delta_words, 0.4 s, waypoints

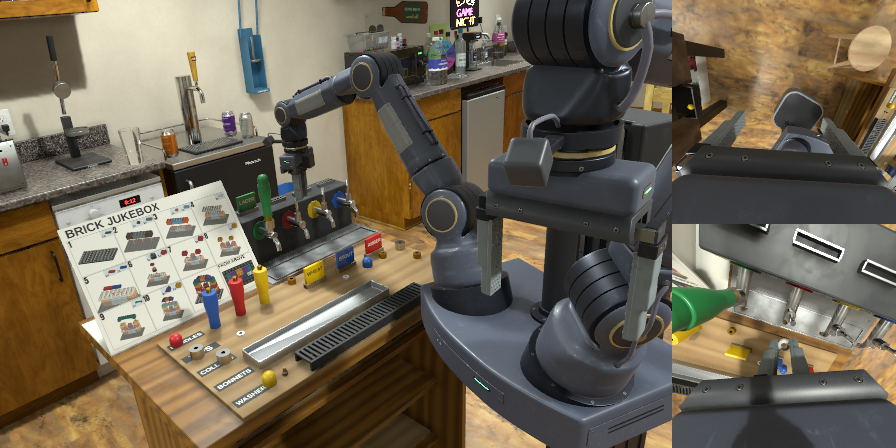R -136 473 1399, 1 100 -1, 40 0 91, 16. L 166 245 396, 0 100 0, -73 0 69, 110. Base. Camera 674, -3 38 93, 100 8 0

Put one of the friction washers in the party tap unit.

R left 20 up 1 away 24 tipaway 0 close 6 L down 1 B500500500
